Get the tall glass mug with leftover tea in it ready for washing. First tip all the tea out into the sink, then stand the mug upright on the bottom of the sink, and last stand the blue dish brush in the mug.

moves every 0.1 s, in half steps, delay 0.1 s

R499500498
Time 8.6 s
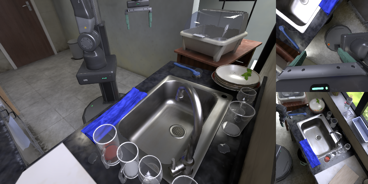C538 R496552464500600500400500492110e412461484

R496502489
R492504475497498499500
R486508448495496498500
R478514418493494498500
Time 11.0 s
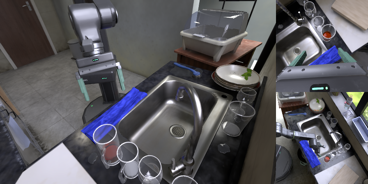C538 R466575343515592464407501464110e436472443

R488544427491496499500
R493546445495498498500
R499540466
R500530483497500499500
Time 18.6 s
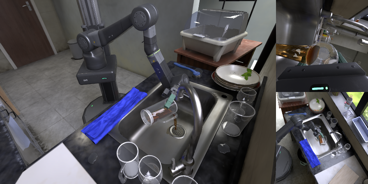C538 R517611358448502414531407479073e503533434

R507486506485500521500
R502490506490500513500
hold
hold
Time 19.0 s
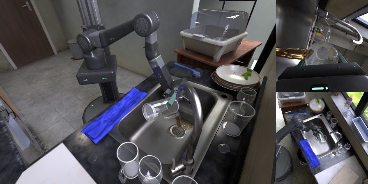C538 R518609359449488415543411487073e505539433

R498496501499500503500
hold
R498496501498500501500
hold
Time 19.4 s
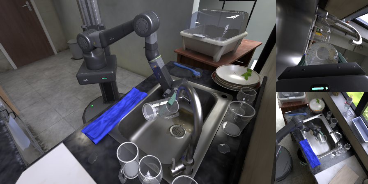C538 R518609359449487415544411487073e505540432

hold
R499500503500502494500
R499504503500506485500
R498510505501512470500
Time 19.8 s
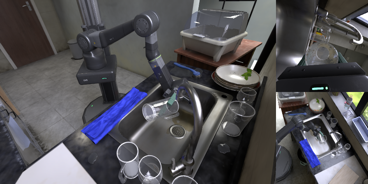C538 R518609359448489415540409487073e505540433

R498518507503516458500
R498520507504518451500
R498522507504518449500
R497522508503520447500
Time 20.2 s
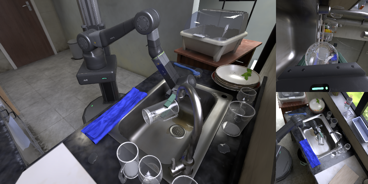C538 R518614360437511423507402481073e506538435

R497520508503520447500
R497520508503520447500
R496520506503518447500
R494522507505518448500
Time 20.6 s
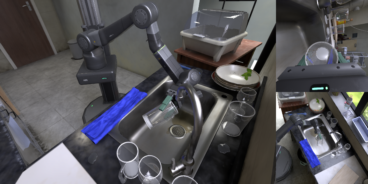C538 R518619361437538433464408481073e504531436

R492522507505520448500
R492522507505520447500
R492524507503520447500
R493524509504520449500
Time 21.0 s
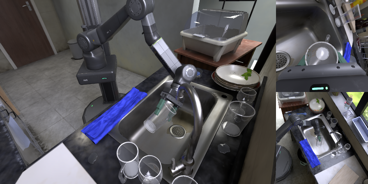C538 R516625362449564443429431486073e499522435

R493528509505518448500
R491534506505518447500
R490542506505520447500
R491548504504520449500
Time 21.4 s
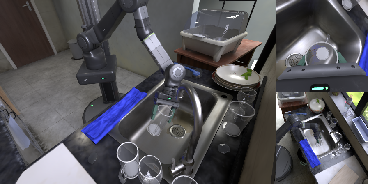C538 R515633364471583451406466497073e492514433

R491552504503518454500
R493550503503512464500
R494542502503508475500
R497530503501504487500
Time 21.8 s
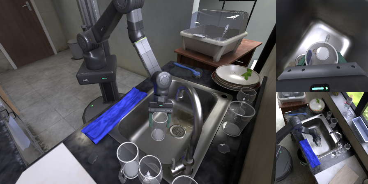C538 R514644364493589456400496508073e488514427

R497516503
R497504503500500500500
hold
hold
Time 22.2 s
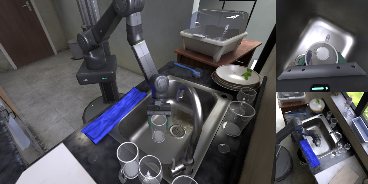C538 R514648364496590456400500509073e487516424

R498500501500500500519
hold
hold
hold
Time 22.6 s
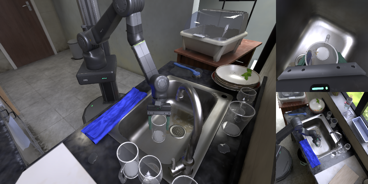C538 R514648364496590456400500509073e487516424

hold
hold
R498494501
R498484507
